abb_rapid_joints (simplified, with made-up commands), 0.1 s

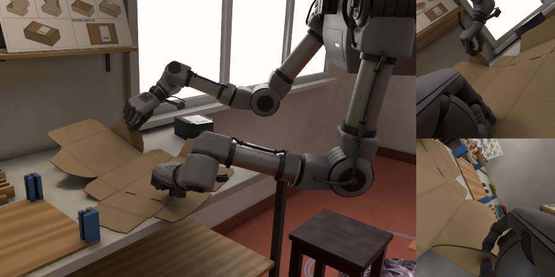R joints 28 2 82 43 -69 -78, 660 -170 96, 50 7 -86, 31 92 25, 0, tips 15 36 108, 21 49 109, 5 45 62, -12 43 56, -28 40 51. L joints -1 -2 103 52 -65 -60, 480 98 12, 26 -37 -89, -53 72 -45, 0, tips 21 -44 81, 21 -50 125, 5 -43 75, -11 -40 66, -27 -38 59. Torso joints 454. Base. Camera 303 1026 472, 8 -95 -31, -100 -9 3
T_ROB_R: MoveAbsJ [27.8,2.1,82.1,42.8,-68.8,-77.9], v10, fine, tool0;
T_ROB_R: g_MoveTo 0.0;
T_ROB_R: Set_thumb [14.7,36.3,107.6];
T_ROB_R: Set_index [21.1,49.3,108.6];
T_ROB_R: Set_middle [5.0,44.8,62.4];
T_ROB_R: Set_ring [-11.8,42.9,56.0];
T_ROB_R: Set_little [-27.7,39.8,50.7];
T_ROB_L: MoveAbsJ [-0.8,-1.5,103.1,51.7,-65.5,-60.2], v10, fine, tool0;
T_ROB_L: g_MoveTo 0.0;
T_ROB_L: Set_thumb [21.2,-44.2,80.5];
T_ROB_L: Set_index [20.6,-49.8,125.3];
T_ROB_L: Set_middle [5.0,-43.5,74.7];
T_ROB_L: Set_ring [-11.3,-40.0,66.2];
T_ROB_L: Set_little [-27.0,-37.6,59.3];
Set_torso [453.7];
Set_base [0.0,0.0,0.0];

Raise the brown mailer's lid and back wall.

T_ROB_R: MoveAbsJ [24.0,0.8,91.6,40.1,-72.3,-76.4], v400, fine, tool0;
T_ROB_R: Set_thumb [17.4,48.0,101.7];
T_ROB_R: Set_index [20.1,38.8,100.7];
T_ROB_R: Set_middle [5.0,44.8,62.3];
T_ROB_R: Set_ring [-11.6,42.1,55.8];
T_ROB_R: Set_little [-27.5,39.9,50.6];
T_ROB_L: MoveAbsJ [-1.1,-2.3,101.3,50.6,-65.0,-61.6], v100, fine, tool0;
T_ROB_L: Set_thumb [22.1,-44.4,81.2];
T_ROB_L: Set_index [20.6,-53.5,126.2];
T_ROB_L: Set_middle [5.0,-43.5,74.6];
T_ROB_L: Set_ring [-11.2,-40.1,66.3];
T_ROB_L: Set_little [-27.0,-37.8,59.6];
Set_torso [452.8];
Set_base [0.0,0.1,0.0];
